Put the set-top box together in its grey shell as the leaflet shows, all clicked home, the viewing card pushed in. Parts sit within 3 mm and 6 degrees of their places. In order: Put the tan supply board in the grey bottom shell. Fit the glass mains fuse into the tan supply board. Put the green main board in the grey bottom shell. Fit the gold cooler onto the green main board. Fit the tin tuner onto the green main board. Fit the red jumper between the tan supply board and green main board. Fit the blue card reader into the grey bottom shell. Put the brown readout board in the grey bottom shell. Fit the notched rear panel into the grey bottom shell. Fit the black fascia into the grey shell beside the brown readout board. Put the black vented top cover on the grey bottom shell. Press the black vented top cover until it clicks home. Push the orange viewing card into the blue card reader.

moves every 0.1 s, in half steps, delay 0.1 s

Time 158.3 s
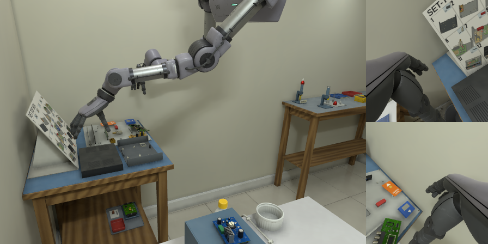C520 R438581615491600499435495576096t515488623i526605624m505606625r484606622l460602603e536531624 L416589478500600500592500540096t515512623i526395624m505394625r484394622l460398603e518520484

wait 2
L502502494497500500500
L505506484494498501500
L509510472489496502500
L510512460485494504500
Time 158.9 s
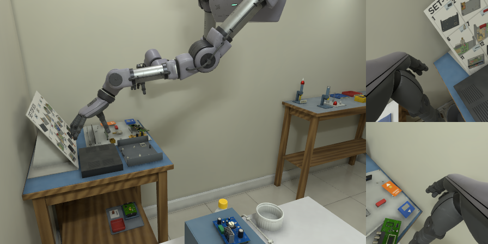C520 R438581615491600499435495576096t515488623i526605624m505606625r484606622l460602603e536531624 L416590476500600497591501541096t515512623i526395624m505394625r484394622l460398603e519520484

L513512452479494504500
L517514440475492506500
L522514431472492507500
L526510422467494508500
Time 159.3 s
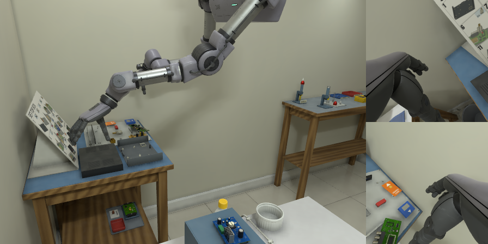C520 R438581615491600499435495576096t515488623i526605624m505606625r484606622l460602603e536531624 L419593465496598482589511544096t515512623i526395624m505394625r484394622l460398603e522523484

L531506416463494510500
L532502414460496510500
L536496409457496510500
L537488410456500512500
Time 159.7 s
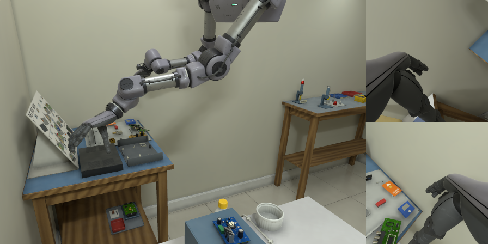C520 R438581615491600499435495576096t515488623i526605624m505606625r484606622l460602603e536531624 L425593446491590457586529542096t515512623i526395624m505394625r484394622l460398603e528527483

L539478414455504514500
L541468416454508515500
L536454422457512518500
L532442431460518523500
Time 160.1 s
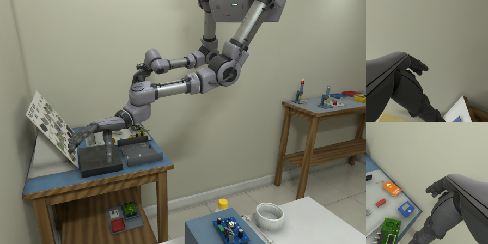C520 R438581615491600499435495576096t515488623i526605624m505606625r484606622l460602603e536531624 L432587427480571432583549527096t515512623i526395624m505394625r484394622l460398603e537532483

L528430446465526526500
L526422469474536528500
L526420489486544525500
L529424504498548519500e568518493
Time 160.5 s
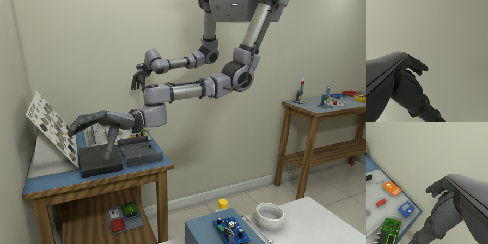C520 R437581615491600499435495576096t515488623i526605624m505606625r484606622l460602603e536531624 L437572418454550427575566498096t515512623i526395624m505394625r484394622l460398603e549537481

L534434515508546509500
L539448524516540499500
L551458526520536490500
L560468520523528482500
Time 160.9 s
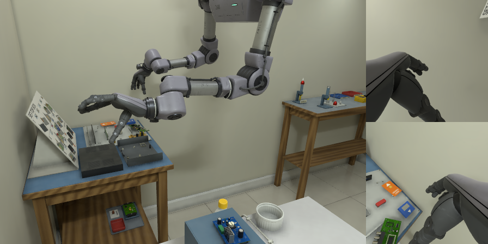C520 R437581615491600499435495576096t515488623i526605624m505606625r484606622l460602603e536531624 L444560422432552448568570480096t515512623i526395624m505394625r484394622l460398603e562540480

L565476516525518476500
L572480511525508474500
L576482505524500471500
L578482499523494472500
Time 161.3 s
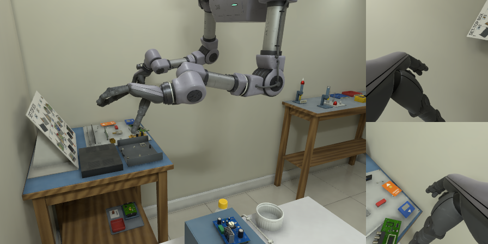C520 R438581615491600499435495576096t515488623i526605624m505606625r484606622l460602603e536531624 L458556426438571466578561483096t515512623i526395624m505394625r484394622l460398603e574541478

L579480494520486473500
L577478490519480474500
L570478490518476479500
L566476489516476482500
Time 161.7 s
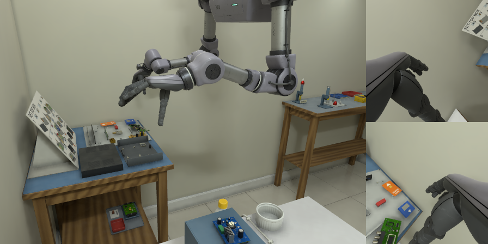C520 R438581615491600499435495576096t515488623i526605624m505606625r484606622l460602603e536531624 L475552425456585472589546500096t515512623i526395624m505394625r484394622l460398603e584540476

L562478491512476484500
L554478491508476489500
L544480491508478493500
L535482494506482495500
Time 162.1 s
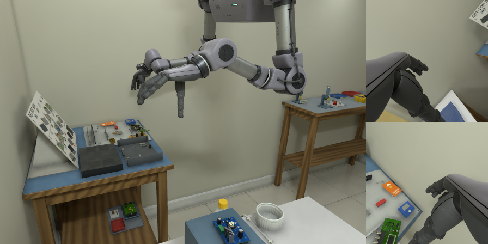C520 R438581615491600499435495576096t515488623i526605624m505606625r484606622l460602603e536531624 L488548423469591473591537519096t515512623i526395624m505394625r484394622l460398603e591539475

L526488495504486495500
L517492498502492497500
L508496499501496498500
hold
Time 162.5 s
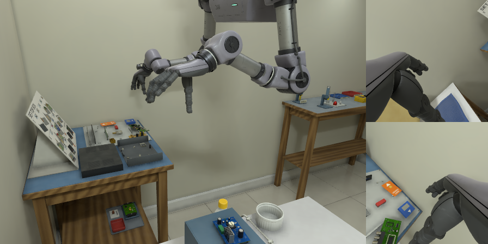C520 R438581615491600499435495576096t515488623i526605624m505606625r484606622l460602603e536531624 L493545422474593473590534528096t515512623i526395624m505394625r484394622l460398603e594538475

hold
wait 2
Rm500499500
Rm500485500r501492501l500499501
Rm500453485r503462496l504480506
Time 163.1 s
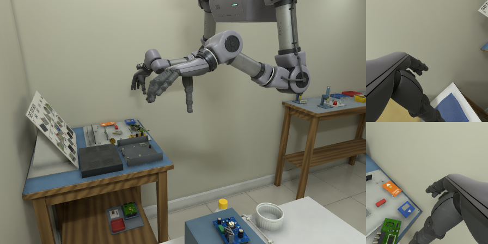C520 R438581615491600499435495576096t515488623i526605624m505606625r484606622l460602603e536531624 L493545422474593473590534528096t515512623i526395624m505394625r484394622l460398603e594538475

Rm500444465r505437470l511449498
Ri500499500m500456453r504445450l512438471
Rm500481463r502472454l508458452
Rr500494474l503484461
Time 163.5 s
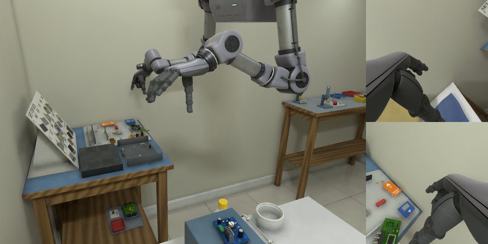C520 R438581615491600499435495576074t515488623i526605625m505549594r489545596l471553601e536531624 L493545422474593473590534528096t515512623i526395624m505394625r484394622l460398603e594538475

Ri500501500r500498491
Rr500500494l500500495
Rm500500499l500501497 B499504505
Rl500501497 B498515518
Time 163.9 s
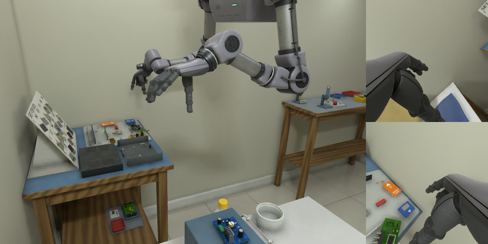C520 R438581615491600499435495576072t515488623i526606624m505544575r489539569l473537562e536531624 L493545422474593473590534528096t515512623i526395624m505394625r484394622l460398603e594538475

B495531536
B491545552
B489553562
B489553563
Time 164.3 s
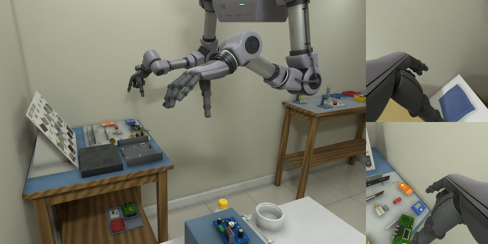C520 R437581595491600498429495570072t515488623i526605625m505544574r489540566l473538559e534531613 L509545407476593471587534536096t515512623i526395624m505394625r484394622l460398603e606538469

B490549558
B493538545
B496522526
hold
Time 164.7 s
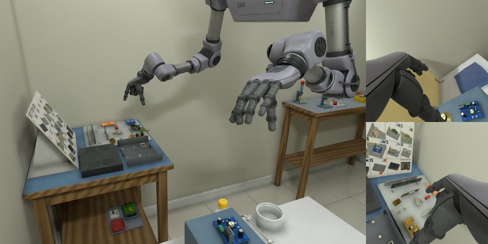C520 R442581557492600497418495558072t515488623i526605625m505544574r489540566l473538559e534531591 L544545383481593467580534550096t515512623i526395624m505394625r484394622l460398603e629538460

hold
hold
hold
hold
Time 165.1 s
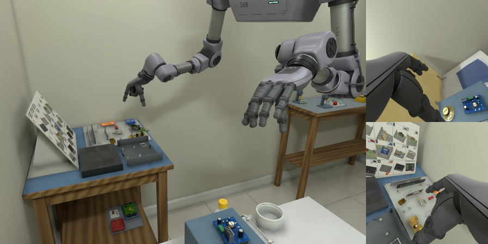C520 R442581554492600497418495557072t515488623i526605625m505544574r489540566l473538559e535531589 L547545382482593467579534551096t515512623i526395624m505394625r484394622l460398603e630538460

hold
R500504500 L500504500
R500516500e500516500 L500516500e500516500
R500534500e500534500 L500534500e500534500
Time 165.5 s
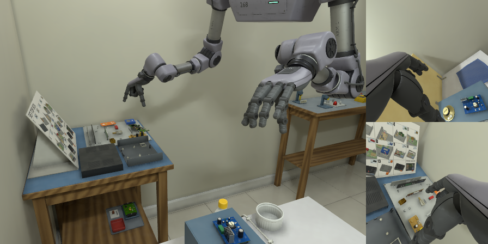C520 R442582554492600497418495556072t515488623i526605625m505544574r489540566l473538559e535531589 L547546382482593467579534551096t515512623i526395624m505394625r484394622l460398603e630538460

R500550500e501548498 L500550500e502546501
R500552500e502546497 L500552500e502544504
R500550500e502544497 L500550500e502542504
R500544500e501542498 L500544500e502542501
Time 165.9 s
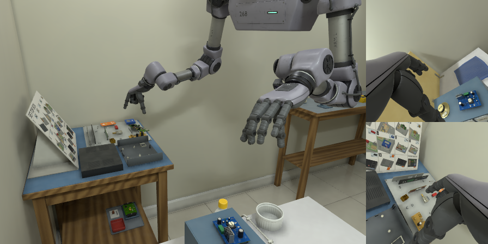C520 R442592554492600497418495557072t515488623i526605625m505544574r489540566l473538559e535539588 L547556382482593467579534551096t515512623i526395624m505394625r484394622l460398603e631546461

R500540500e500542500 L500540500e500542500
R500538500e499542502 L500538500e501542498
R500530500e496540505 L500532500e499544494
Re496526505 Le499530494
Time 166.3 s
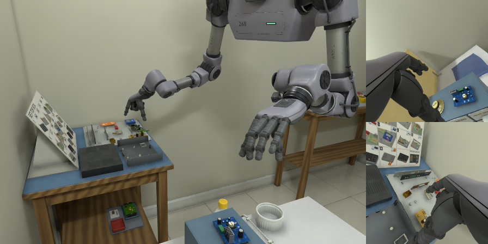C520 R442600554492600497418495557072t515488623i526605625m505544574r489540566l473538559e535548588 L547564382482593467579534551096t515512623i526395624m505394625r484394622l460398603e631555461

hold
hold
hold
R500502500
R500502503500498500500t500502501i500498501
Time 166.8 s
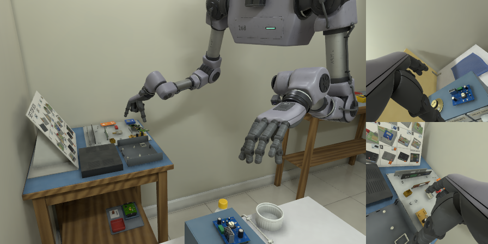C520 R442601554492600497418495556072t515488623i526605625m505544574r489540566l473538559e535551589 L547565382482593467579534551096t515512623i526395624m505394625r484394622l460398603e630558460

R502508514504488505500t500505501i499495501
R504516528506476509500t500508501i499492501
R505520536507468510500t500510501i499490500
R504520538507466510500t500512501i499490500
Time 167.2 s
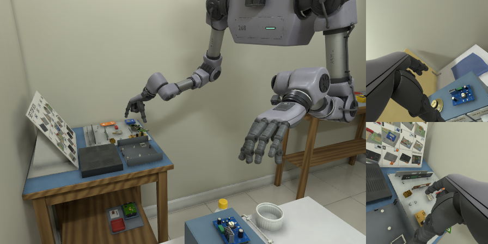C520 R443602557489599498413491549066t515491624i525600626m505544574r489540566l473538559e536549594 L547565382482593467579534551096t515512623i526395624m505394625r484394622l460398603e630558460

R502520537507466508500i499490500
R504524535509468504500t500505499i499490500
R502526537507468500500t500502498i499489500
R504528538507466498500t500504499i499489500
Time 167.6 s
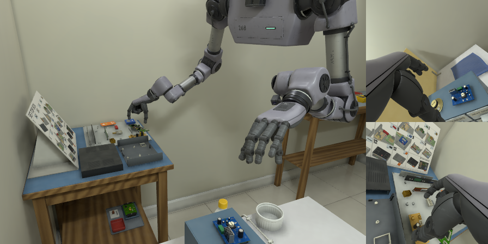C520 R443607565484599501405484527047t515504625i524587626m505544574r489540566l473538559e538540605 L547565382482593467579534551096t515512623i526395624m505394625r484394622l460398603e630558460

R503526540505466494500t500508500i499489500
R502528537504466491500t500510500i500495500
R499530534502468487500t500510500i500496500
R499532534501468486500t500509500
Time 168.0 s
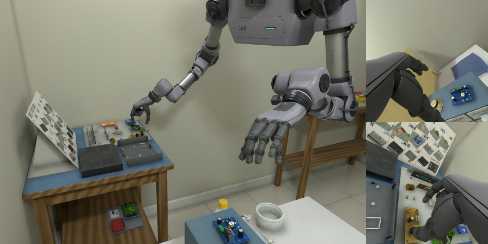C520 R444613572488599501401488502033t515511625i523574626m505544574r489540566l473538559e534532614 L547565382482593467579534551096t515512623i526395624m505394625r484394622l460398603e630558460

R499530534499470484500t500502500i499493499
R500528533499472484500t501517497i498479494m500500497r500501498l500500498
R498516519498484489500t499500500i500501500m500499500r500501500l500500501
R500506507t500502500i501503501m500500501l500500501
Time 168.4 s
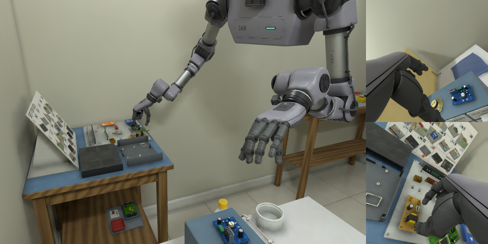C520 R444619579498600500402498481021t515520624i522566624m505544574r489540566l473538559e529527617 L547565382482593467579534551096t515512623i526395624m505394625r484394622l460398603e630558460

Rt499495501i501512503r500500501l500500501
R500500500500500500500
Rt500499500i500503500
hold
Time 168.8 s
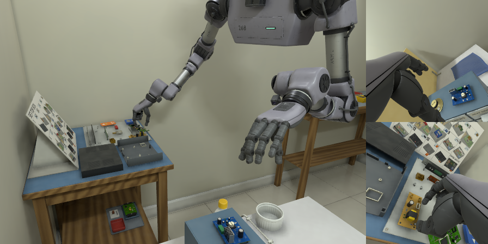C520 R444620580501600499402500478022t515521624i523571626m505544575r489541566l473538560e528526618 L547565382482593467579534551096t515512623i526395624m505394625r484394622l460398603e630558460

R501504498
R502520494
R503538490500498500500
R503546490
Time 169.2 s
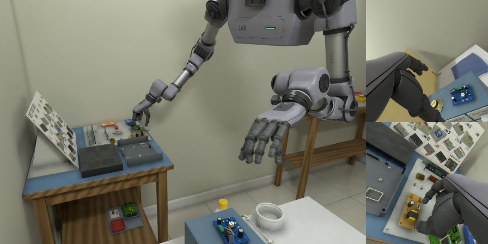C520 R444621580500600499402500478023t515521624i523572625m505544575r489541566l473538560e529528616 L547565382482593467579534551096t515512623i526395624m505394625r484394622l460398603e630558460

R502544494t500502500i500499500
R500532497t500505500i500496500
R500520500t500505500
R500510500t500505500i500496500
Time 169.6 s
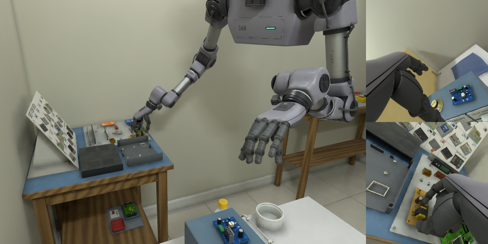C520 R445630578501600499403500477020t515522624i523571625m505544575r489541566l473538560e531536609 L547565382482593467579534551096t515512623i526395624m505394625r484394622l460398603e630558460

Rt500504500i500496500
R500500500t500504500i500496500
Rt500504500i500496500
Rt500504500i500496500
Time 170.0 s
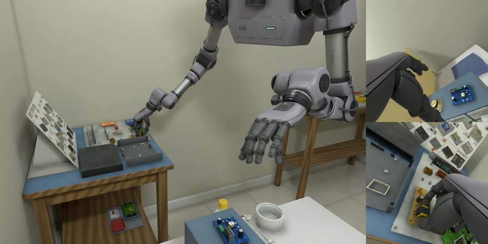C520 R445631578500600499403500477012t515528624i522566625m505544575r489541566l473538560e531537608 L547565382482593467579534551096t515512623i526395624m505394625r484394622l460398603e630558460

Rt500504500i500496500
Rt500500499i500499500
Rt501507498i500493498m500500498r500500499l500500499
Rt502515495i499486494m500500497r500500497l500500497
Rt502520494i499482493
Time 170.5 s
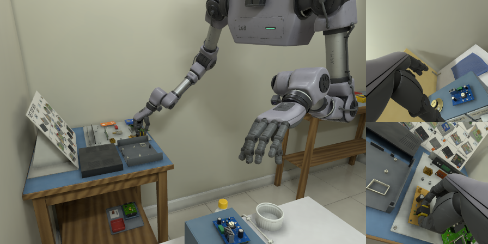C520 R445631578500600499403500477009t515530624i522563626m505544574r489541566l473538559e531537608 L547565382482593467579534551096t515512623i526395624m505394625r484394622l460398603e630558460

Rm500500497r500500497
Ri499483494m500500497r500500497l500500498
R500498500t504518494m500500497l500500498
R500492500m500500497r500500497l500500498
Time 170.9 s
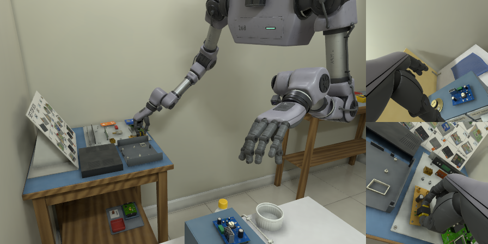C520 R445631578500600499403500477006t513532624i522562625m505544570r489541562l473538556e531537608 L547565382482593467579534551096t515512623i526395624m505394625r484394622l460398603e630558460

R500484500i499482493m500500497r500501497l500500498
R499468502
R498452496t505517494m500500497r500501497l500501498
R506450472
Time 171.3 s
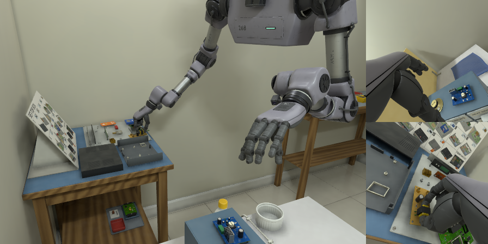C520 R445628578500600499403500477006t513532624i522562625m505544567r488541559l473538554e531535611 L547565382482593467579534551096t515512623i526395624m505394625r484394622l460398603e630558460

R514454441500498500500m500500497r500501498l500501498
R522466414
R523476402500498500500
R524486395m500501499l500501499
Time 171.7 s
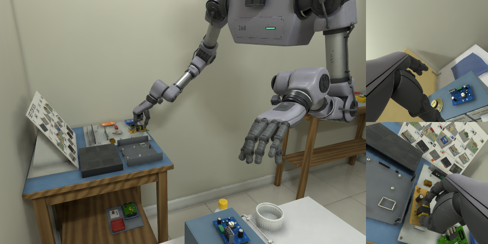C520 R447618568500600500403500476006t514532624i522562625m505544564r488542556l473539552e532532613 L547565382482593467579534551096t515512623i526395624m505394625r484394622l460398603e630558460

R524492395500498500500
R524496398
R524502398500498500500
R524508395
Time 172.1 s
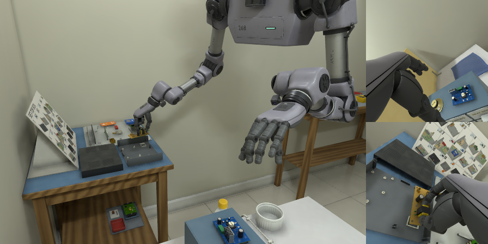C520 R452616547500600500403500476007t514532624i522563625m505545563r488543556l472540551e541546598 L547565382482593467579534551096t515512623i526395624m505394625r484394622l460398603e630558460

R524512398500498500500
R524518398
R524524405500498500500
R516538432
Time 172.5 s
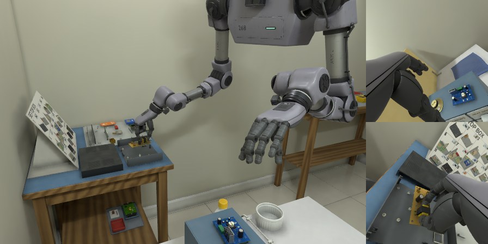C520 R457619526500600500403500475007t514532624i522563625m505545563r488543556l472540551e549557574 L547565382482593467579534551096t515512623i526395624m505394625r484394622l460398603e630558460

R508548466t506517495l500501500
R503536492
hold
hold
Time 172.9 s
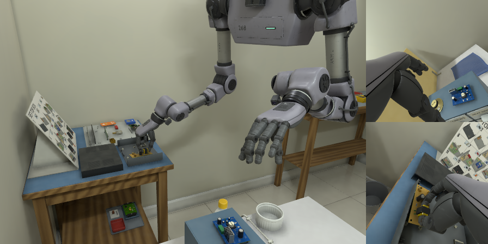C520 R459626516500600500403500474007t515531624i522562625m505545563r488543556l472540551e551559562 L547565382482593467579534551096t515512623i526395624m505394625r484394622l460398603e630558460

Rt503519493
hold
hold
R499500502
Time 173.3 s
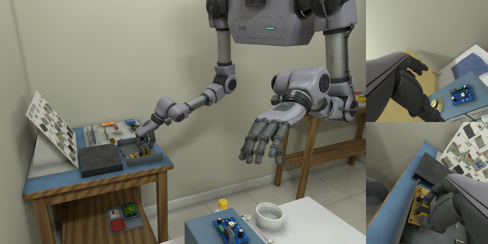C520 R459627516500600500403500474007t515532624i522562625m505545563r488543556l472541551e551559562 L547565382482593467579534551096t515512623i526395624m505394625r484394622l460398603e630558460

hold
R499500502
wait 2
R500502500500502500500
R500506500500504500500
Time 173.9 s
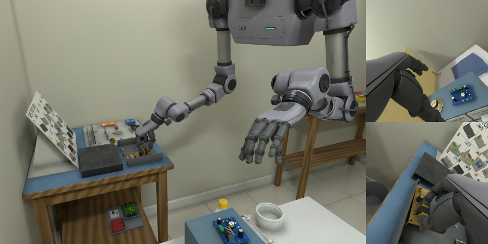C520 R459627517500600500403500474007t515532624i522562625m505545563r488543556l472541551e551559563 L547565382482593467579534551096t515512623i526395624m505394625r484394622l460398603e630558460

R500508500500506500500
R500510500500506500500
R500510500501506498500
R500510500501506498500
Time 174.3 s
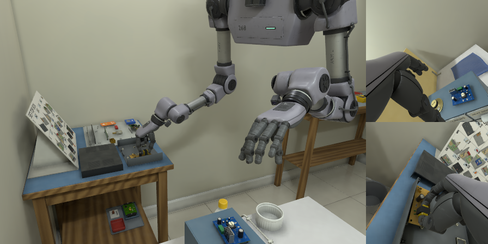C520 R459628517500600500403500477007t515532624i522562625m505545563r488543556l472541551e551559562 L547565382482593467579534551096t515512623i526395624m505394625r484394622l460398603e630558460

R500510500500504500500
R502510501
R500510500
R500510500
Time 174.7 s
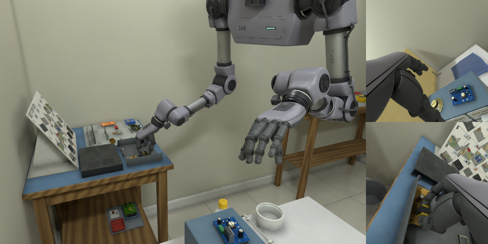C520 R459630517500600500402500480007t515532624i522562625m505545563r488543556l472541551e550560561 L547565382482593467579534551096t515512623i526395624m505394625r484394622l460398603e630558460

R500510500
R500508500
R500508500
hold
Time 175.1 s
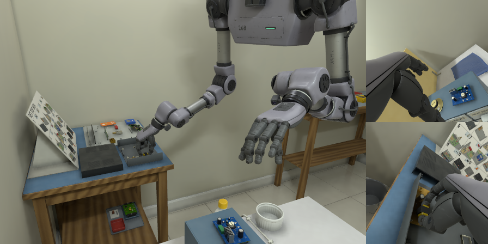C520 R459632517500600500402500480007t515532624i522562625m505545563r488543556l472541551e550560560 L547565382482593467579534551096t515512623i526395624m505394625r484394622l460398603e630558460

R500500500
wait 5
Rt503517495i498484494
Rt501508498i499493498
Rt500499500i500501500
R500502503
Ri500501500
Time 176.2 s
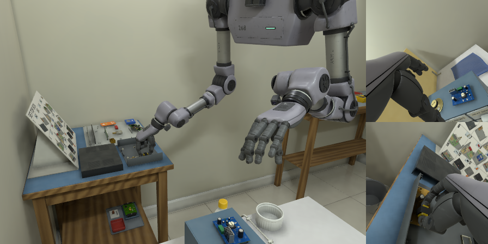C520 R459632517500600500402500480008t515531624i522563625m505545563r488543556l472541551e550560560 L547565382482593467579534551096t515512623i526395624m505394625r484394622l460398603e630558460

Rt500499500
R500500500t500498500i500501500
Rt500496500i500504500
hold
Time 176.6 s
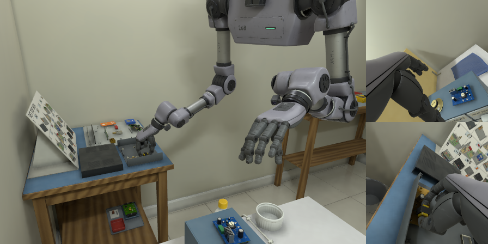C520 R459632517500600500402500480011t515529624i522565625m505545563r488543556l472541551e550560560 L547565382482593467579534551096t515512623i526395624m505394625r484394622l460398603e630558460

Rt500497500m500499502r500499502l500499502
Rt500498500m500499506r500499505l501498505
Rr500497506l501497505
Ri500501500m500500506r500498506l500498506
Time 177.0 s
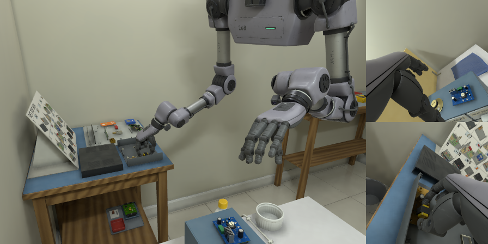C520 R459632517500600500402500480016t515525624i522568625m505544566r488542559l473539554e550560560 L547565382482593467579534551096t515512623i526395624m505394625r484394622l460398603e630558460

Rt500499500m500500506r500499505
Rl500500503
R500496500m500500503r500500502
R500492500
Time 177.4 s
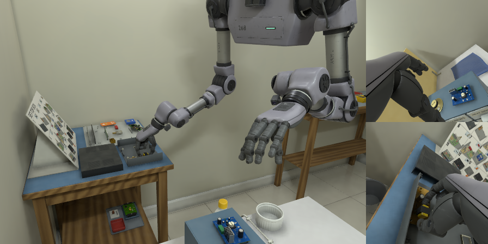C520 R459632517500600500402500480017t515524624i522569625m505544573r489540565l473538559e550560560 L547565382482593467579534551096t515512623i526395624m505394625r484394622l460398603e630558460

R500480500m500500501r500500501
R500468500
R500458500
R500456500
